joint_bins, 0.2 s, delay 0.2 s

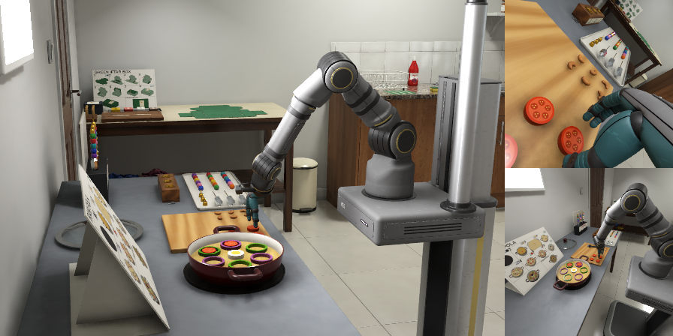R joints -18 38 -25 119 -45 32 128, 417 -139 845, 1 0 -100, 0 -100 0, 47, tips 12 9 105, 18 69 106, 3 69 106. Torso joints 583. Base. Camera 782 1509 1424, -21 -95 -24, -98 21 0

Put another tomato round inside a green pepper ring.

129 137 129 124 129 126 129 114 128 129 128 128 126 128 128 126 128 128 128 128 128
